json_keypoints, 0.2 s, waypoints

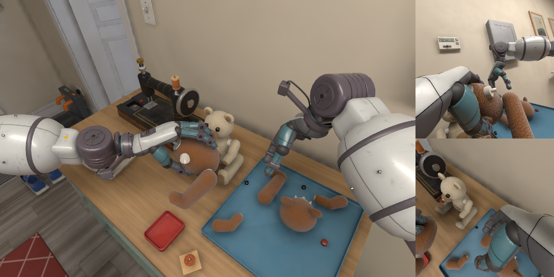R 795 63 179, -58 16 -80, 79 35 -50, 63, tips 21 16 153, 30 100 154, 6 100 155. L 681 216 201, 43 -59 -68, -72 23 -65, 81, tips 13 -9 153, 31 -110 155, 6 -111 154. Base. Camera 385 -106 678, 53 50 -69, 65 -76 -6
{"right": {"points": [864.3, 43.6, 275.1, 762.1, 47.9, 199.8, 827.7, 77.3, 158.2], "thumb": [21.5, 16.3, 152.9], "index": [30.3, 100.0, 154.5], "middle": [6.0, 99.6, 154.6]}, "left": {"points": [629.4, 287.3, 282.5, 643.8, 227.4, 167.7, 717.2, 204.5, 233.6], "thumb": [12.6, -9.1, 152.6], "index": [31.2, -110.2, 154.8], "middle": [6.2, -111.5, 154.3]}, "base": [0.0, 0.0, 0.000]}

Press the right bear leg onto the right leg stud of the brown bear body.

{"right": {"points": [861.8, 53.7, 271.9, 765.0, 44.2, 190.4, 827.9, 83.4, 153.2], "thumb": [21.4, 16.8, 152.8], "index": [30.3, 99.7, 154.5], "middle": [6.1, 99.6, 154.3]}, "left": {"points": [624.9, 300.2, 293.6, 645.7, 241.5, 182.2, 699.1, 209.6, 242.8], "thumb": [20.2, -60.2, 142.5], "index": [29.1, -75.6, 150.8], "middle": [6.4, -92.7, 151.6]}}
